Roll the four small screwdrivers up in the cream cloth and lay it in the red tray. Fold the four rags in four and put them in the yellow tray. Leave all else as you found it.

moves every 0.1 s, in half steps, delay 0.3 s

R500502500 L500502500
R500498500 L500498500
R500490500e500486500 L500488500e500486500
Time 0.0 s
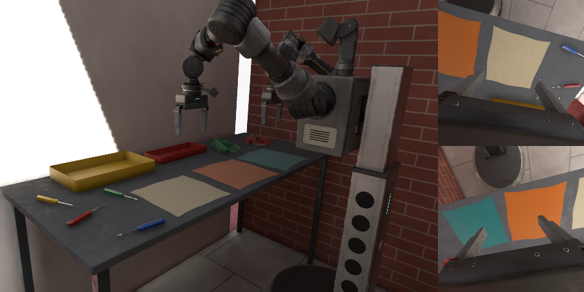C514 R557552577500600500436500423110e583467631 L477552509500600500436500423110e506467456

R502476501e500472500 L502476501e500472500
R502462501e500458500 L502462501e500458500
R502452501e503452500 L503452500e503452500
R500446500e506448500 L501444498e506448500
R500450500e503450500 L500450500e504450501
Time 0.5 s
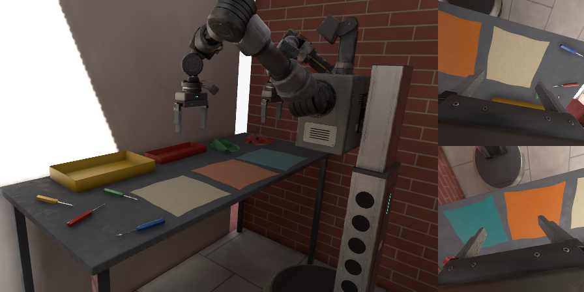C514 R557550577500600500436500423110e583464631 L477549509500600500436500423110e506464456

R501452498e503452500 L500454500e502452501
R500458500e500454500 L500460500e500456500
R500460500e500456500 L500460500e500456500
R500460500e500456500 L500458500e500456500
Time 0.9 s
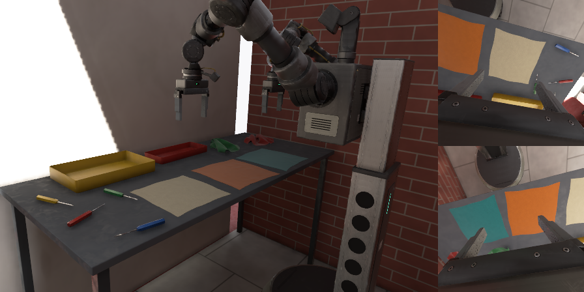C514 R557539577500600500436500423110e584454631 L477539509500600500436500423110e506454456

R503458500e500454500 L500456500e502454501
R502460501e500456500 L502458501e500456500
R500458500e500454500 L502458501e500454500
R500458500e500454500 L502458501e500454500
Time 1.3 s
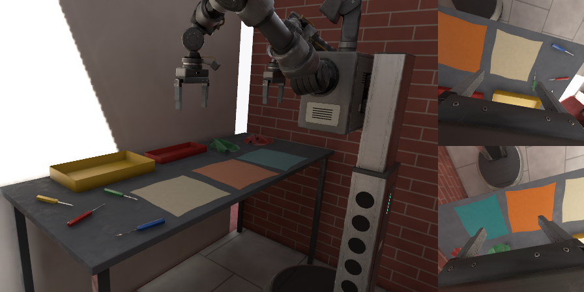C514 R557530577500600500436500423110e584445631 L477530509500600500436500423110e506445456

R500456500e503452500 L500456500e502452501
R502458501e502454501 L500458500e502454501
R502462501e499458502 L500462500e498458499
R500472500e494464500 L500472500e494464500
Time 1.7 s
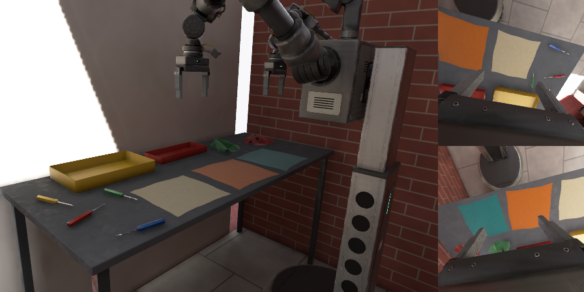C514 R557521577500600500436500423110e584436631 L477521509500600500436500423110e506436456

R500486500e496478499 L500486500e496478499
hold
hold
hold
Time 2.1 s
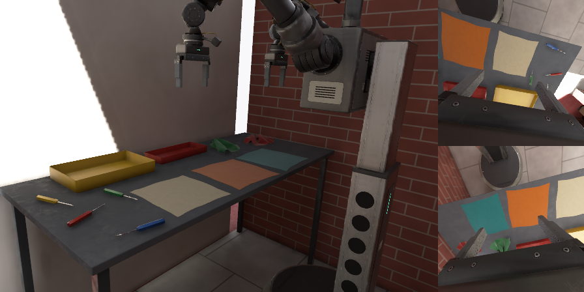C514 R557513577500600500436500423110e583428631 L477513509500600500436500423110e506428456

hold
hold
hold
B500500504
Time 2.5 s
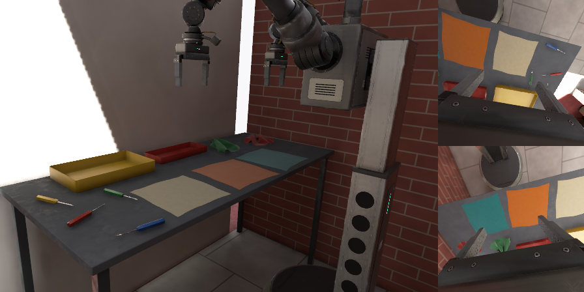C514 R557513577500600500436500423110e583427631 L477513509500600500436500423110e506427456

B500500511
B500500519
B500500527
L501502496 B500500534
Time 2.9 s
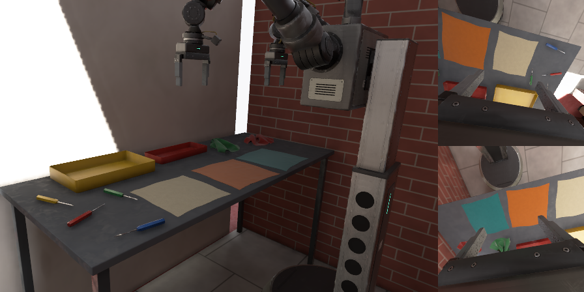C514 R557512577500600500436500423110e583427631 L477512509500600500436500423110e506427456

R500502497 B500500541
B500500547
B500500553
B500500560
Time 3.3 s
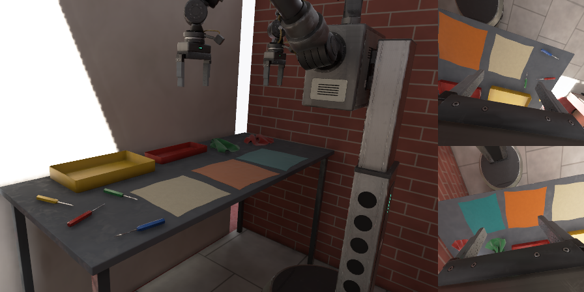C514 R554512572500600500442500419110e576427628 L479512499500600500442500419110e512427448

B500500565
L503500497 B500500570
B500500573
B500500578
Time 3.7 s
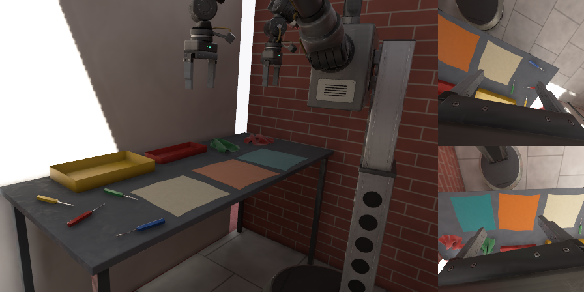C514 R550513561500600500454500411110e563427619 L487512477500600500455500411110e527427432

L502502501 B500500582
R501500498 B500500585
B500500586
B500500588
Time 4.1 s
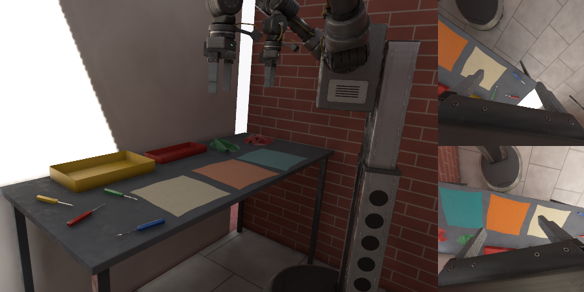C514 R547513544500600500474500403110e548427605 L503512449500600500474500403110e551427413

R502502501 B500500588
B500500589
B500500589
B500500589
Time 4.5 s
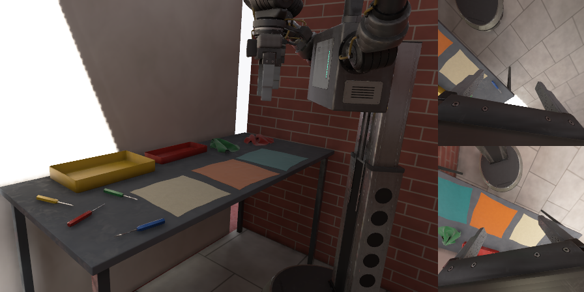C514 R548512524500600500498500400110e534427583 L528512421500600500499500400110e584427399

B500500586
B500500584
B500500579
B500500576
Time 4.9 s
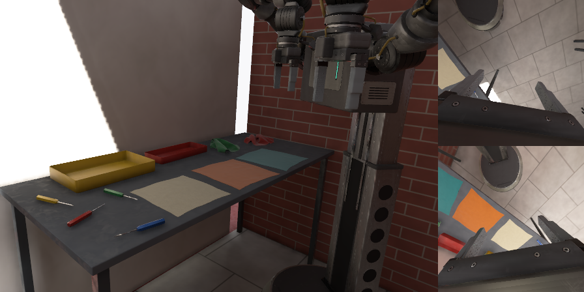C514 R554512505500600500524500403110e525427559 L561512401500600500524500403110e621427393

B500500571
B500500567
R499502502 B500500562
B500500556
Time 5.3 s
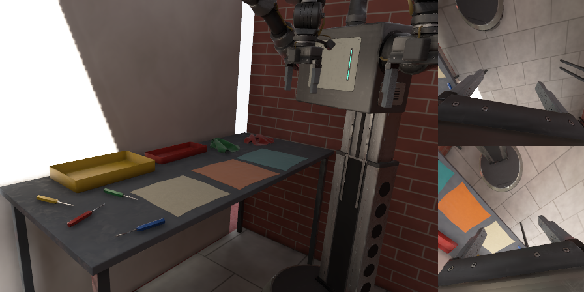C514 R563512489500600500546500411110e523427535 L594512389500600500546500411110e654427396

B500500549
B500500544
L496502502 B500500536
B500500529
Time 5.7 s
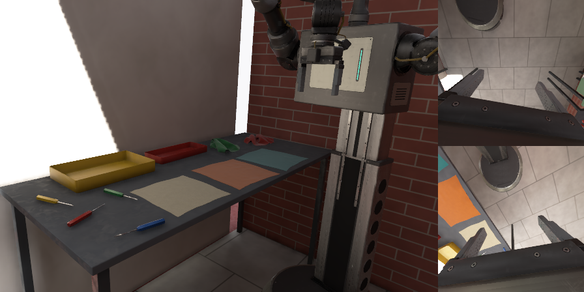C514 R573512479500600500561500421110e526427517 L622512386500600500561500421110e679427403

B500500522
R497502503 B500500514
L497500500 B500500507
B503500502
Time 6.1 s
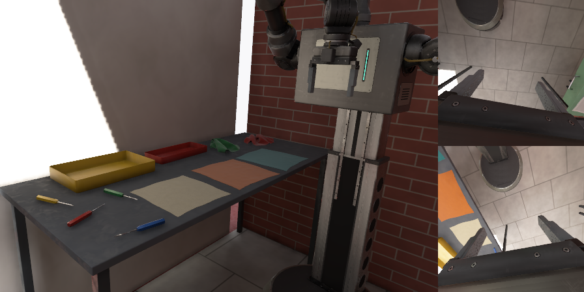C514 R580512473500600500569500428110e528427506 L638512387500600500569500428110e694427410

B510500500
B519500499
B529500499
B537500500
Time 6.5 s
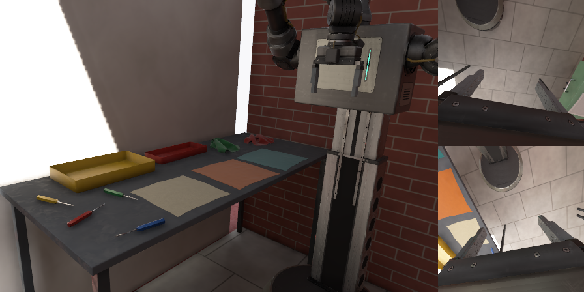C514 R581512472500600500571500430110e529427503 L642512387500600500571500430110e697427411

B545500500
B552500500
B558500500
B563500500
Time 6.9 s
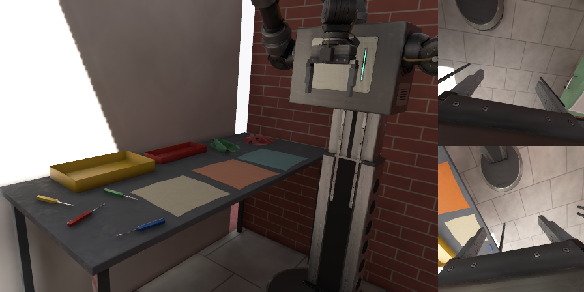C514 R574512465500600500571500430110e521427495 L634512380500600500571500430110e689427404

B567500500
B571500500
B573500500
B575500500
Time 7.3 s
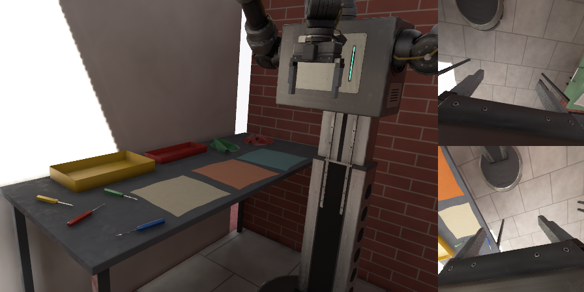C514 R557512448500600500571500430110e505427479 L618512363500600500571500430110e673427387

B575500500
B573500501
B570500500
B567500500
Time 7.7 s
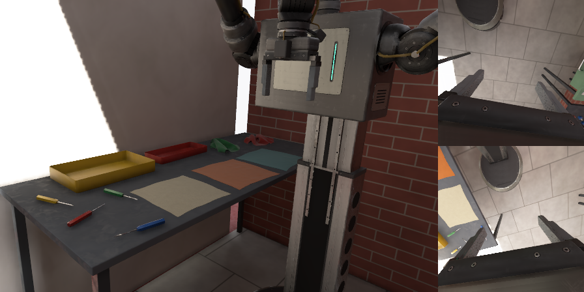C514 R536512427500600500571500430110e484427458 L597512341500600500571500430110e652427366

B562500500
B557500501
B550500500
B544500500
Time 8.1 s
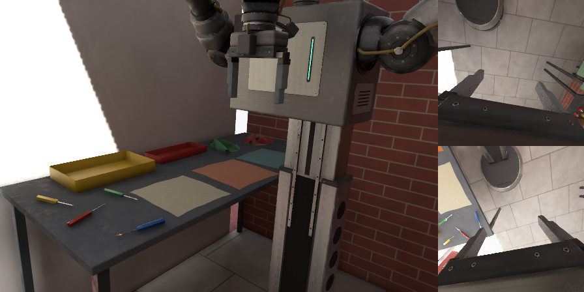C514 R515513406500600500571500430110e463427437 L576512320500600500571500430110e631427345

B535500500
B526500500
B518500500
B509500500
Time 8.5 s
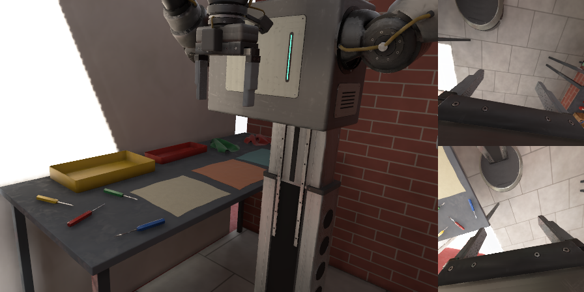C514 R500513390500600500571500430110e448427421 L561512305500600500571500430110e616427330

B503500498
B500500492
B500500484
B499500476
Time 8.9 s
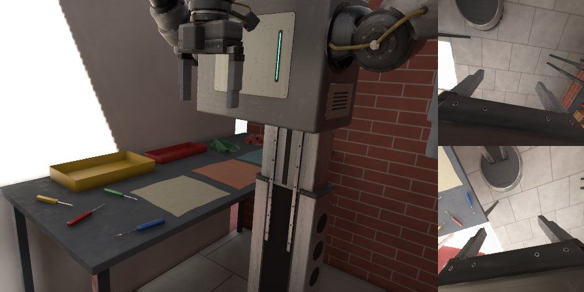C514 R494512384500600500571500430110e442427415 L555512299500600500571500430110e610427324

L494502500 B500500470
L494502500 B500500462
B500500455
R499502502 B500500449
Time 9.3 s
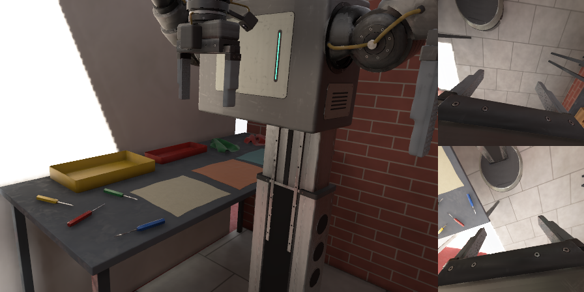C514 R493512387500600500568500427110e441427419 L550512299500600500569500427110e606427321

B500500444
R497502503 B500500438
L497502500 B500500432
B500500427
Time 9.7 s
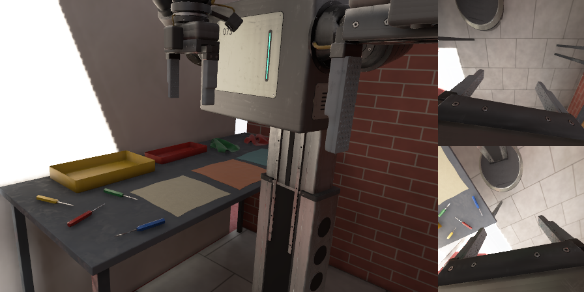C514 R485512393500600500559500419110e438427431 L531512299500600500559500419110e589427314

B500500424
B500500419
L500500503 B500500417
B500500414
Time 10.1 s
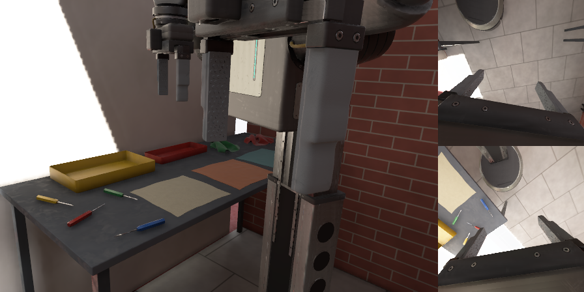C514 R475512404500600500543500410110e436427451 L502512303500600500543500410110e562427307

R499502502 B500500413
B500500413
B500500411
B500500411
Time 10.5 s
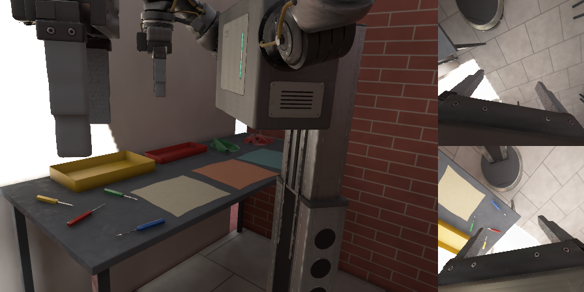C514 R466512421500600500520500402110e439427475 L468512316500600500520500402110e527427306

B500500412
L502502501 B500500413
B500500415
B500500419
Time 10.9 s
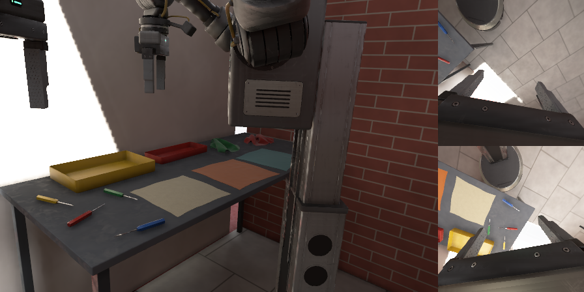C514 R460512440500600500495500400110e449427500 L437512338500600500495500400110e492427313

B500500423
B500500427
B500500430
B500500436
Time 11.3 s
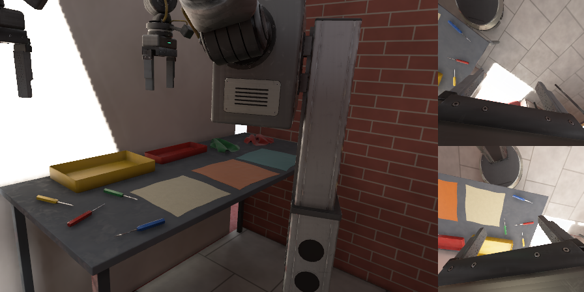C514 R460512460500600500471500404110e464427520 L412512367500600500471500404110e460427329

B500500441
L501502498 B500500448
R501502498 B500500454
B500500460
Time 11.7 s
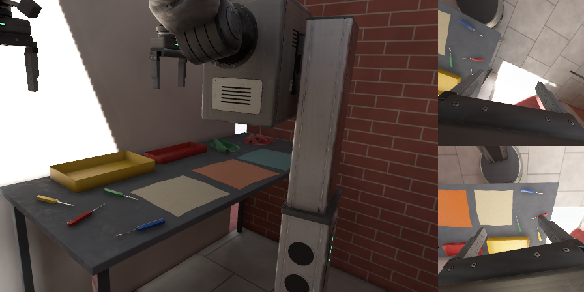C514 R464512475500600500452500412110e479427534 L398512394500600500452500412110e437427348

B500500467
B500500474
L501502498 B500500482
R500502497 L501502496 B500500490
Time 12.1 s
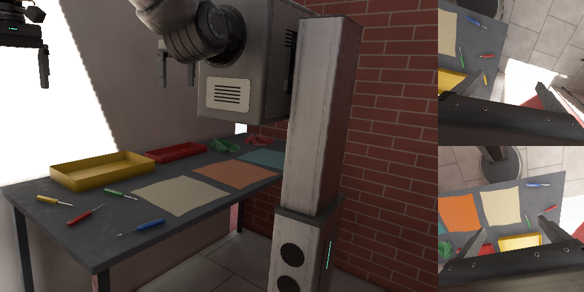C514 R469512486500600500440500420110e493427542 L391512415500600500440500420110e422427365

hold
hold
hold
hold
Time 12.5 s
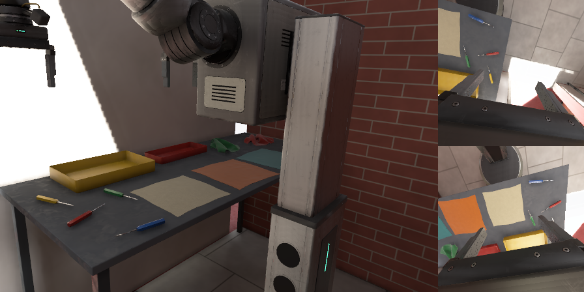C514 R470512489500600500436500423110e496427544 L390512422500600500436500423110e419427369

hold
hold
R500502500500502500500
R499504504500508500500
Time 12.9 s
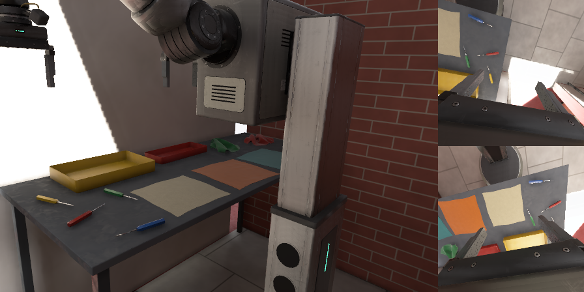C514 R470512489500600500436500423110e496427543 L390512421500600500436500423110e419427369

R496506507499514502500
R497506513499522502500
R494508516499528502500
R493510520499534502500
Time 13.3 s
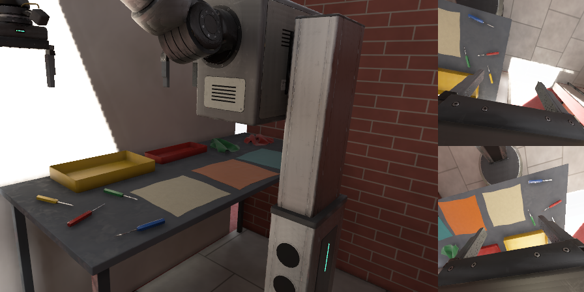C514 R470513489500600500434500425110e496427544 L390512421500600500436500423110e419427368

R490512523499542502500e507504519
R491512526497548500500e509504523
R490514531496554502500e509508529
R491516535496558502500e508512533
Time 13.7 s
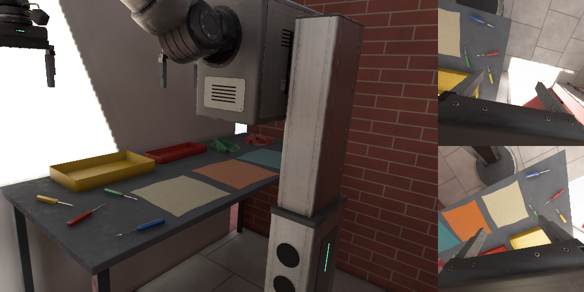C514 R469514492499600499422499438110e496429547 L390512421500600500436500423110e419427368

R492518540497564503500e509514532
R490522542496570502500e510516535
R492524543496576502500e511518536
R492526546494578500500e513518537
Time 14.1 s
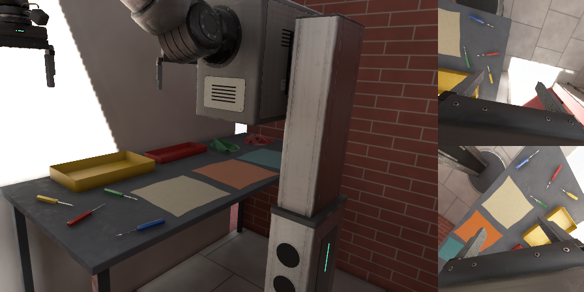C514 R467516498497600497404497471110e498431552 L390512421500600500436500423110e419427368

R497528550496584499500e514522539
R497530553496588499500e516524543
R500534555494590498500e516528543
R501534554493592499500e519524543
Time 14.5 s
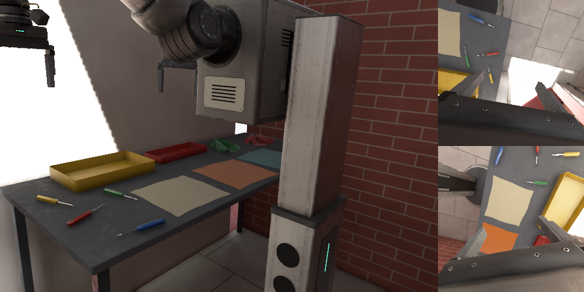C514 R465521507495600497403496522110e500435560 L390512421500600500436500423110e419427368

R504536556493594499500e522526542
R507540556494598498500e522530542
R511542557494598498500e523530541
R514542557495598496500e524528539
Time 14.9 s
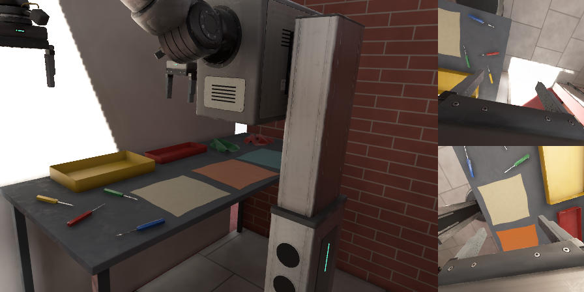C514 R465527518494600496434499575110e504440568 L390512421500600500436500423110e419427368

R517544557495598496500e526528538
R520546554495596496500e526530538
R522544551495596496500e527530536
R525544551495594496500e528530535
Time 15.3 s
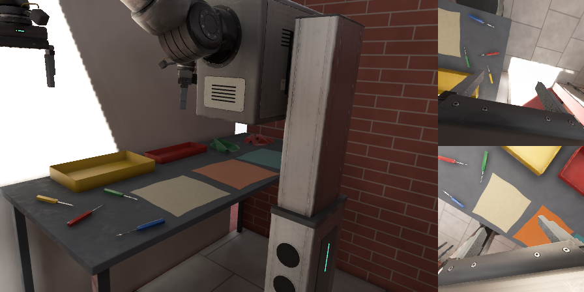C514 R467535529493600496496504600110e508446577 L390512421500600500436500423110e419427368

R528544550495592496500e531530535
R530544547495590496500e531530532
R532544543497586495500e526526525
R533542542497584495500e526528522
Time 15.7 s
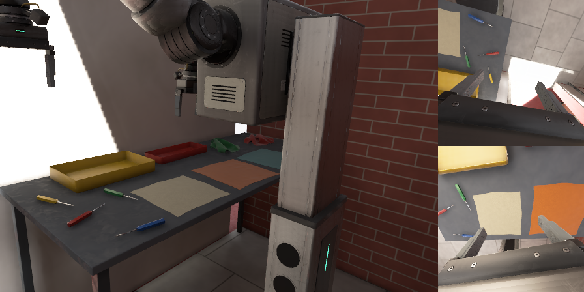C514 R471543540494600497560506580110e514453584 L390512421500600500436500423110e419427368

R531538537498578496500e527526523
R532538533498574496500e527526523
R534536532498568496500e524522518
R533534529501564496500e521518515
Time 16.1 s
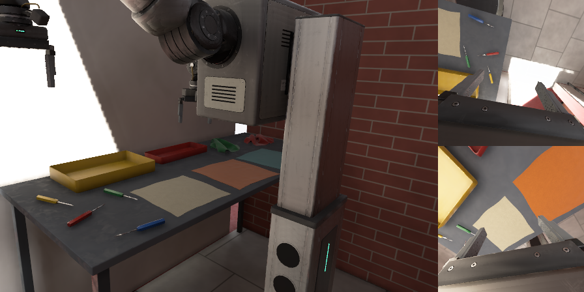C514 R477552549495600498595505531110e520459590 L390512421500600500436500423110e419427368

R530532526501560496500e521518515
R527528521500554497500e519518511
R526524519500548497500
R524522515500540497500
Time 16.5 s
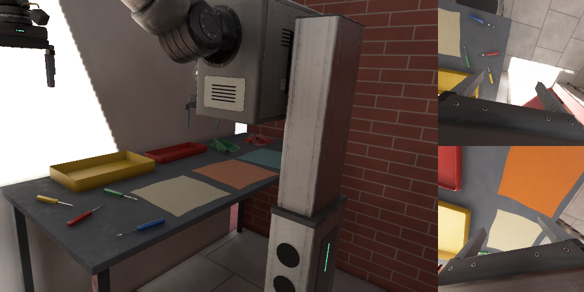C514 R484559556497600499598503482110e525464595 L390512421500600500436500423110e419427368

R521518513501534498500
R515516510501526498500
R512512508501520498500
R509508505501514498500
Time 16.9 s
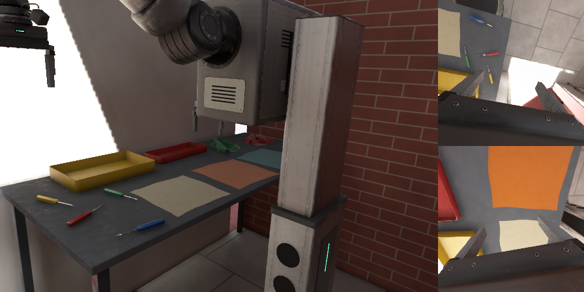C514 R489564560499600499586501450110e529467597 L390512421500600500436500423110e419427368

R506506502500508500500
hold
hold
hold
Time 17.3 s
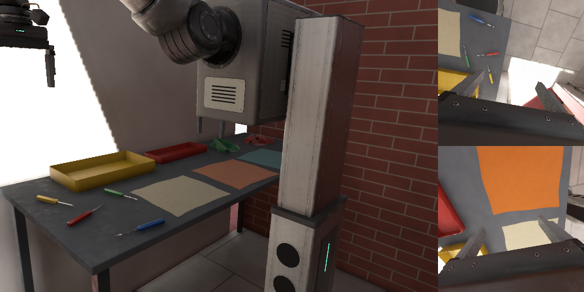C514 R492566561500600500577500437110e531469598 L390512421500600500436500423110e419427368

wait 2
L498502496
L494504489503502500500
L487508481506502500500
L482512474510504501500e507522464
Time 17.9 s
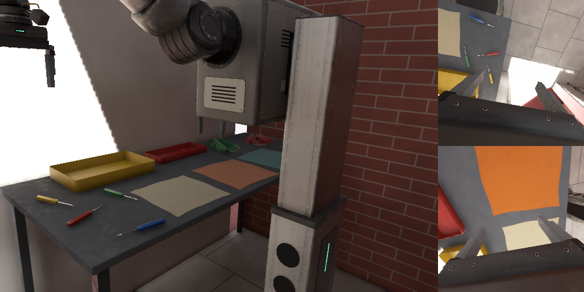C514 R492566561500600500577500436110e531470598 L390512421500600500436500423110e419427368

L478518465513506500500e509528455
L474526459514508499500e510538448
L474534454517510499500e510552443
L474544454518512500500e510566440
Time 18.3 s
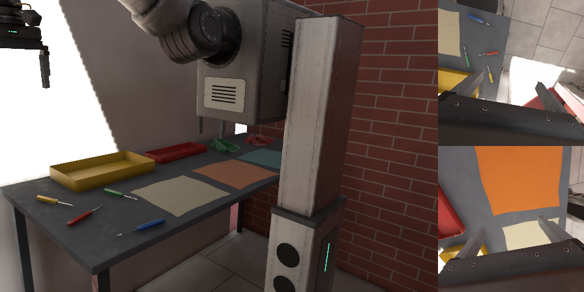C514 R492566561500600500577500436110e531470598 L388513418500600504435503424110e420430364

L474558454520516501500e508576441
L478574458521520500500e504590446
L481586467523524501500e502600452
L487600481523530501500e494612464
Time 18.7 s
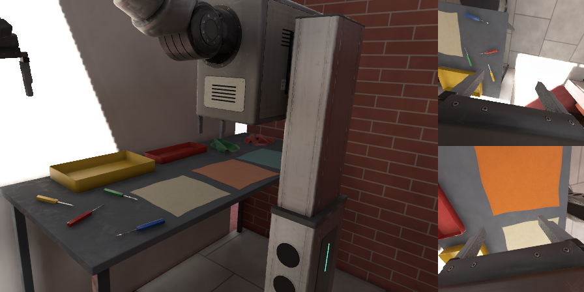C514 R492566561500600500577500436110e531469598 L383519409501599515430512430110e422440353

L493614499524536502500e487618481
L499624520523544504500e480622493
L503628542523550507500e471622515
L508626565522556508500e463622534
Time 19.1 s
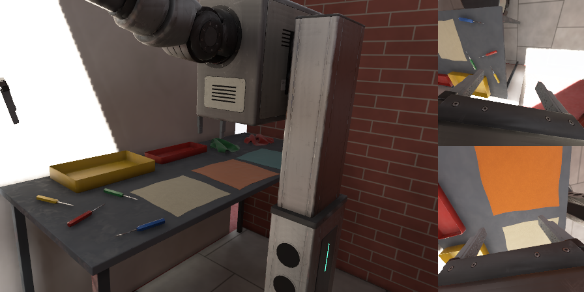C514 R492566561500600500577500436110e531470598 L379536403505595531419522445110e422460343

L515626584521560510500e457618553
L515614602519566514500e450602573
L517604615517572517500e444584592
L517590621516578522500e443568606
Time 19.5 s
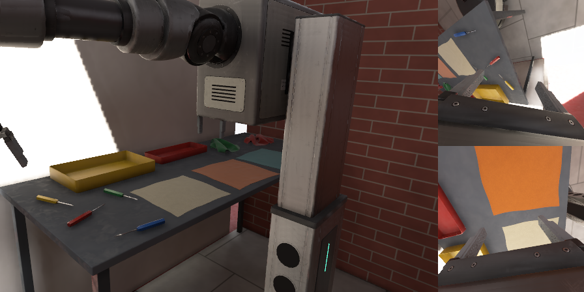C514 R492566561500600500577500436110e531470598 L379561410516589543406526480110e417486345

L516578625515582526500e442548616
L512562618512584529500e448532622
L504546612508584531500e450512629
L496530602504584532500e456496631
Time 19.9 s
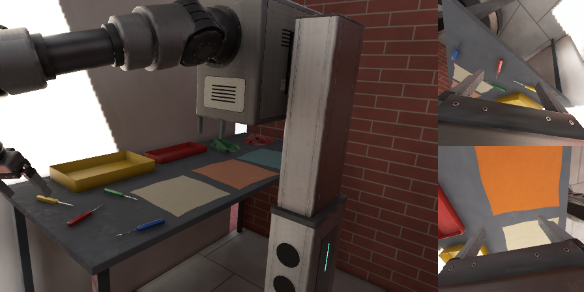C514 R492566561500600500577500436110e531470598 L382582432528586543406515531110e406504363

L484516592501580535500e463480626
L475506578498578536500e472468618
L467494566497572534500e477458609
L459484557495568533500e482454603
